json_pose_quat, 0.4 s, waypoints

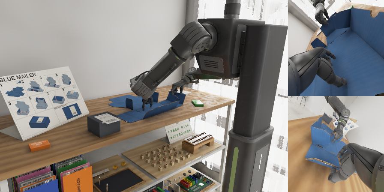R 519 -200 51, 7 26 -96, 24 93 27, 21, tips 13 15 90, 14 62 91, 5 37 61, -8 34 54, -18 33 49. L 530 43 13, 1 0 -100, -28 96 0, 47, tips 12 1 104, 13 -81 105, 5 -37 63, -8 -34 55, -17 -33 50. Base. Camera -535 965 487, 74 -62 -27, -64 -77 2
{"right": {"position": [0.519, -0.200, 0.051], "rotation": [0.017, 0.124, 0.983, 0.135], "gripper": 0.021, "thumb": [0.013, 0.015, 0.090], "index": [0.014, 0.062, 0.091], "middle": [0.005, 0.037, 0.061], "ring": [-0.008, 0.034, 0.054], "little": [-0.018, 0.033, 0.049]}, "left": {"position": [0.530, 0.043, 0.013], "rotation": [0.003, -0.142, 0.990, 0.000], "gripper": 0.047, "thumb": [0.012, 0.001, 0.104], "index": [0.013, -0.081, 0.105], "middle": [0.005, -0.037, 0.063], "ring": [-0.008, -0.034, 0.055], "little": [-0.017, -0.033, 0.050]}, "base": [0.000, 0.000, 0.000]}

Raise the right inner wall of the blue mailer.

{"right": {"position": [0.516, -0.193, 0.050], "rotation": [0.008, 0.076, 0.990, 0.120], "gripper": 0.012, "thumb": [0.014, 0.022, 0.089], "index": [0.014, 0.057, 0.088], "middle": [0.005, 0.037, 0.057], "ring": [-0.008, 0.034, 0.051], "little": [-0.018, 0.033, 0.046]}, "left": {"position": [0.528, 0.044, -0.001], "rotation": [0.001, -0.142, 0.990, -0.002], "gripper": 0.032, "thumb": [0.012, -0.009, 0.104], "index": [0.014, -0.070, 0.106], "middle": [0.005, -0.037, 0.062], "ring": [-0.008, -0.034, 0.056], "little": [-0.018, -0.033, 0.050]}}
